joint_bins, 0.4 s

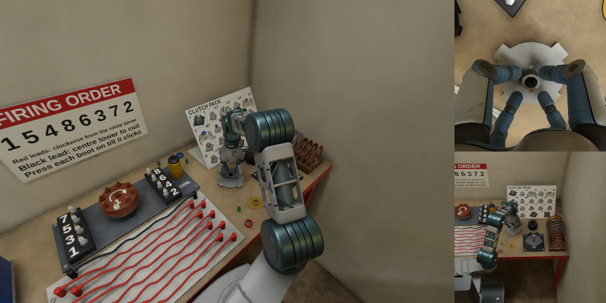R joints 83 -59 33 91 0 55 -111, 476 -335 901, 0 0 -100, 4 100 0, 43, tips 0 -31 157, 31 0 157, 0 31 157, -31 0 157. Torso joints 584. Base. Camera 4 106 1567, 57 -51 -64, -66 -75 0

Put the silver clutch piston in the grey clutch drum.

128 128 132 129 128 122 128 68 128 128 128 128 128 128 128 128 128 128 128 128 128 128 128 128
